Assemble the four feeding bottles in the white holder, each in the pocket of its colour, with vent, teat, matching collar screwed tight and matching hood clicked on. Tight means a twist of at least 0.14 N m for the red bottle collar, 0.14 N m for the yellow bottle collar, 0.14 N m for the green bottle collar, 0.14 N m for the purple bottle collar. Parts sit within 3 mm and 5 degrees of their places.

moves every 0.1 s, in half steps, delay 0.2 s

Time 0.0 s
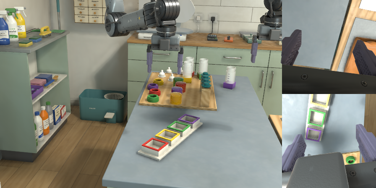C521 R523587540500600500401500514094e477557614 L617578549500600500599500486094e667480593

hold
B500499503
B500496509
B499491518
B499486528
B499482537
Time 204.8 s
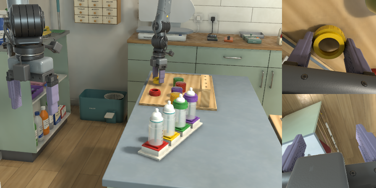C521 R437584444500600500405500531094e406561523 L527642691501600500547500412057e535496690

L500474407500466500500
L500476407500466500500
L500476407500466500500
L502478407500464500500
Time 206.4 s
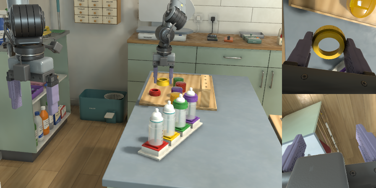C521 R437584444500600500405500531094e406561523 L528619608501600500600499499057e549508666

L502478407500464500500e521524415
L500476407500466500500
L500476407502466500500
L500476405500464500500
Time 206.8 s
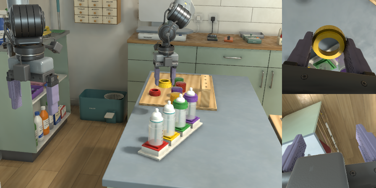C521 R437584444500600500405500531094e406561523 L528614587500600500597500526057e553514647

L498476407500464500500e506502408
L500476409500466500500e513478397
L502476405500466500500e509474398
L500480407500466500500e500478403
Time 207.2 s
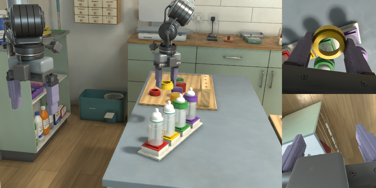C521 R437584444500600500405500531094e406561523 L528608566500600500586500551057e555514626

L500484407500466500500e492480408
L502492407500466500500e483492415
L501500413500466500500e476502426
L499502430498474498500
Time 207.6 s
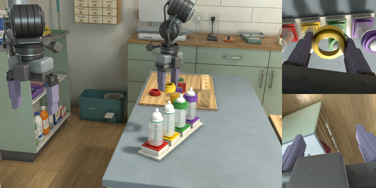C521 R437584444500600500405500531094e406561523 L528604545500600501569500572057e554510605

L500500450498482498500
L501500476500490500500
L499500494
L500500500
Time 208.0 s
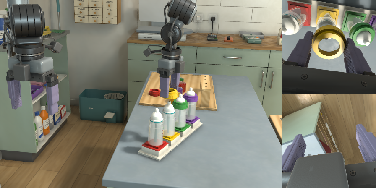C521 R437584444500600500405500531094e406561523 L528605531500600500555500583057e549511596

hold
L500504500
L500522502
L500538502
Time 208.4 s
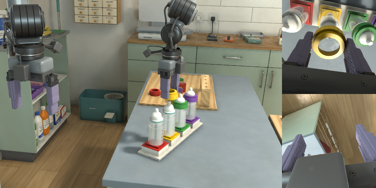C521 R437584444500600500405500531094e406561523 L528605531500600500555500584057e549511596

L500542500
L500536500
L500530500
L500528500
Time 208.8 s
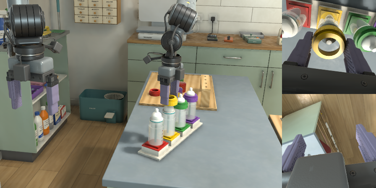C521 R437584444500600500405500531094e406561523 L528613531500600501555500584057e547515595

L500528498
L500526500498506500500
L500516500498542500500
L500504502500582500500e506476481
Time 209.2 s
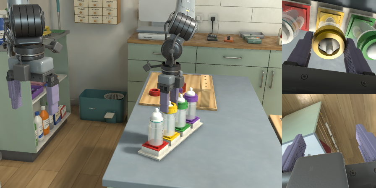C521 R437584444500600500405500531094e406561523 L528619531500600500555500583057e545518595

L500506502500598498500
L500506502500602500500
L500506502500602500500e503472475
L498506500500600498500
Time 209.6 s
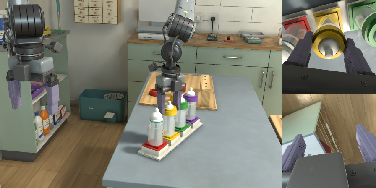C521 R437584444500600500405500531094e406561523 L528620531500600500593500537057e546512592

L498506502500600498500
L498506502500602500500
L500506500502602500500e497466474
L498506502500602498500
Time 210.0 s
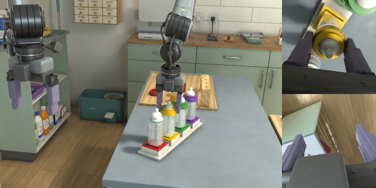C521 R437584444500600500405500531094e406561523 L528620531500600500592500461057e547506587

L498506502500602498500e496486486
L498506502500600498500e498502496
L498506502500602500500e498506498
L498506502500602500500e498502498
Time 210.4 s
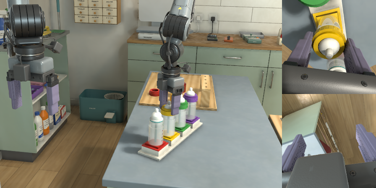C521 R437584444500600500405500531094e406561523 L528620531500600500538500408057e547502584

L498506502500602498500e498502498
L498506502500602500500e498506498
L498506502500600500500e500506502
L498506502500600500500e500500502
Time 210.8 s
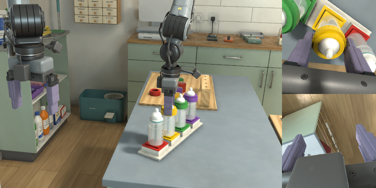C521 R437584444500600500405500531094e406561523 L528620531500600500462500408057e546501583

L498506502500602500500e498502498
L498506502500602500500e498504500
L498506502500602500500e501504504
L499506504500602500500e500504500
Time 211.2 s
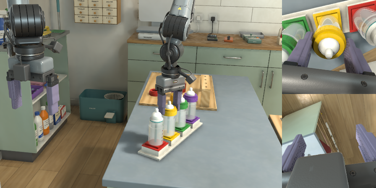C521 R437584444500600500405500531094e406561523 L528620531500600500408500461057e546501583

L499506504500602500500e500502500
L498506502500600500500e498504500
L498506502502602498500e498502502
L500506502500602498500e498504496
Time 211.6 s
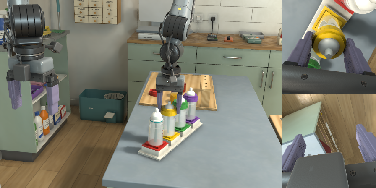C521 R437584444500600500405500531094e406561523 L528620531500600500407500537057e546501583

L501506504500600500500e500500498
L500506502500594500500
L500506502500558498500
L500506502500520498500
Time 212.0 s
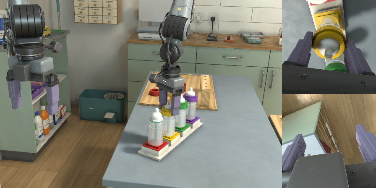C521 R437584444500600500405500531094e406561523 L528620531500600500458500591057e546500582

hold
hold
L500506502500500500512
hold
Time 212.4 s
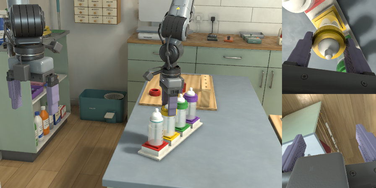C521 R437584444500600500405500531094e406561523 L528620531500600500475500597057e546499581

hold
hold
hold
hold
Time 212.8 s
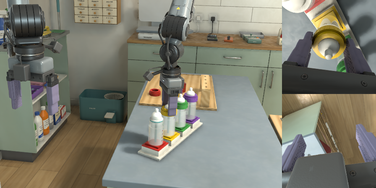C521 R437584444500600500405500531094e406561523 L528621531500600500474500597069e546499581

L500498500500476500500
L500498500500436500500
L500500500500408500500
L500500500500400500500
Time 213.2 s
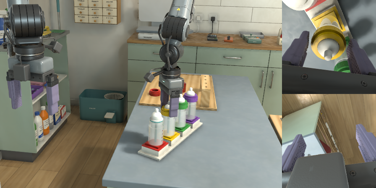C521 R437584444500600500405500531094e406561523 L528621531500600500453500588069e546502583

L500500500500400500500
L500500500500400500500
L500500500500400500500
L500500500500400500500
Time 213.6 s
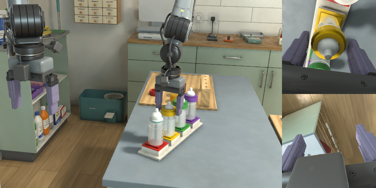C521 R437584444500600500405500531094e406561523 L528621531500600500404500529069e547509588

L500500500500398500500
L500500500500398500500
L500500500500400500500
L500500500500400500500
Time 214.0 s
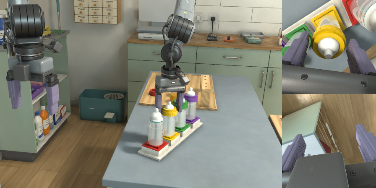C521 R437584444500600500405500531094e406561523 L528621531500600500412500453069e546516593

L500500500500400500500
L500500500500400498500
L500500500500400498500
L500500500500400500500
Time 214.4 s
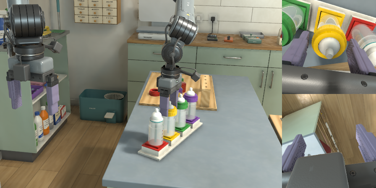C521 R437584444500600500405500531094e406561523 L528620531500600500470500405069e543522597

L500500500500400500500
L500500500500398500500
L500500500500422500500
L500500500500466500500
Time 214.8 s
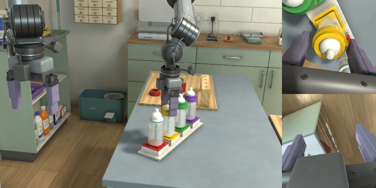C521 R437584444500600500405500531094e406561523 L528620531500600500547500412069e540528599

L500500500500492500500
hold
L500500500500502500482
hold
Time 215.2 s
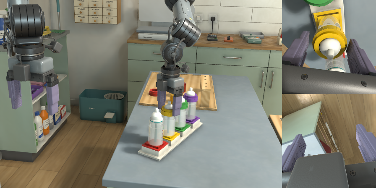C521 R437584444500600500405500531094e406561523 L528620531500600500560500420069e539529600

L500500500500500500500
hold
hold
hold
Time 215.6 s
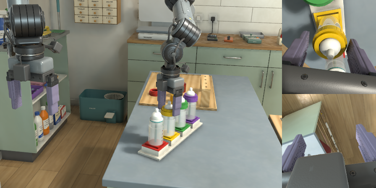C521 R437584444500600500405500531094e406561523 L528620531500600500560500420062e539529600

hold
hold
L500500500500522500492
L500500500500562500500
L500502500500590500500
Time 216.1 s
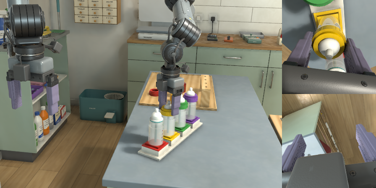C521 R437584444500600500405500531094e406561523 L528620531500600500554500416057e540528600

L500502498500598500500
L500502500500598500500
L498502500500598500500
L498500500500598500500e514470486
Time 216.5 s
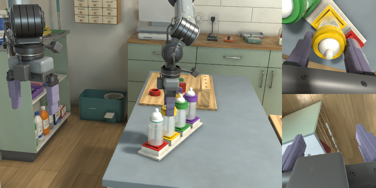C521 R437584444500600500405500531094e406561523 L528621531500600500485500401057e542523597

L498502500500596500500
L500502500500596500500
L498502500500598500500
L498502500500598500500
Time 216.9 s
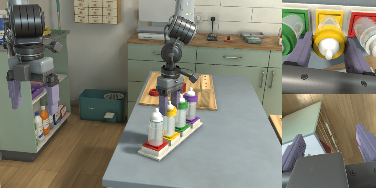C521 R437584444500600500405500531094e406561523 L528621531500600500421500439057e545517594

L498502500500598500500
L500502500500596502500
L500502500500596502500
L498502500500598500500
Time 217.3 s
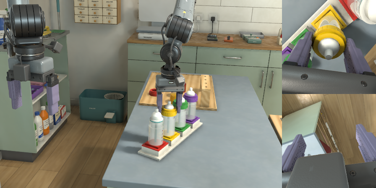C521 R437584444500600500405500531094e406561523 L528621531500600500400500510057e546511590

L498502500500598500500
L498502500500596500500
L498502500500596500500
L500502500502598500500
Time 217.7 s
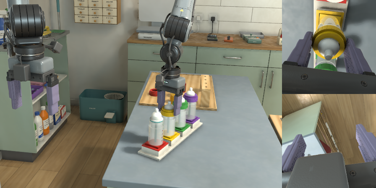C521 R437584444500600500405500531094e406561523 L528621531500600500434500575057e547505586

L500502500502598500500
L500502502500574500500
L500502502500534500500
hold
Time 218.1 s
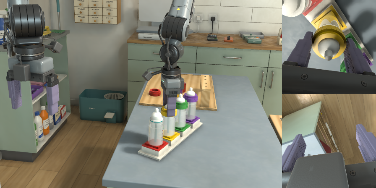C521 R437584444500600500405500531094e406561523 L528621531500600500497500600057e546499581

hold
L500502500500500500512
hold
hold
hold
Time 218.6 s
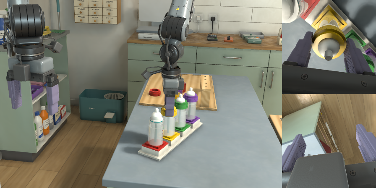C521 R437584444500600500405500531094e406561523 L528621531500600500501500600057e546498581

L500500500500492500500
L500498500500458500500
L500500500500420500500
L500500500500404500500
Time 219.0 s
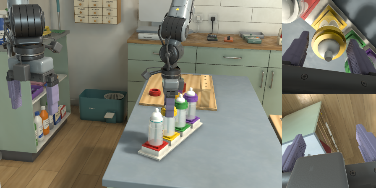C521 R437584444500600500405500531094e406561523 L528621531500600500494500600069e546500582

L500500500500404500500
L500500498500404500500
L500500500500402500500
L500500500500404500500
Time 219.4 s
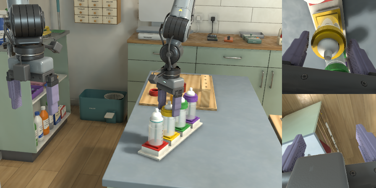C521 R437584444500600500405500531094e406561523 L528621531500600500429500571069e547507587

L500500500500404500500
L500500500500404500500
L500502500500404500500e494522513
L500502500500402500500
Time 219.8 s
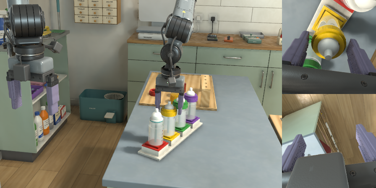C521 R437584444500600500405500531094e406561523 L528621531500600500400500503069e546513591

L500500498500402500500
L500500500500404500500
L500500500500404498500
L500500500500402500500
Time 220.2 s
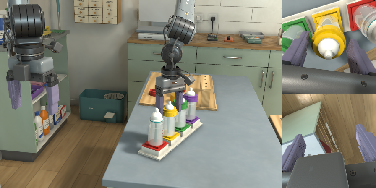C521 R437584444500600500405500531094e406561523 L528621531500600500425500434069e544519595

L500500500500402500500
L502500500500404500500
L500500500500404500500
L500502500500404500500
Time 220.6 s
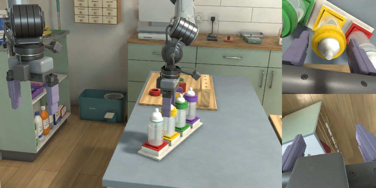C521 R437584444500600500405500531094e406561523 L528621531500600500491500400069e542525598

L500502500500410500500
L500500500500444500500
hold
hold
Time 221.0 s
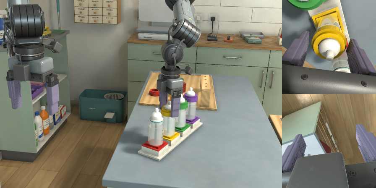C521 R437584444500600500405500531094e406561523 L528621531500600500556500417069e539529600

L500500500500500500481
hold
hold
hold
hold
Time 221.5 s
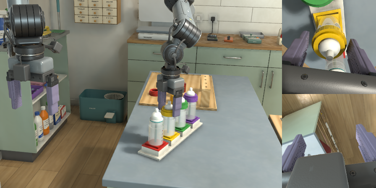C521 R437584444500600500405500531094e406561523 L528621531500600500559500419069e539529600

hold
hold
hold
L500500500500508500492
L500500500500542500500
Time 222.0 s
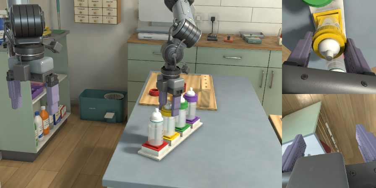C521 R437584444500600500405500531094e406561523 L528621531500600500559500419057e539529600

L500500500500580500500
L500500500500594500500
L500500500500596500500
L500500500500598498500
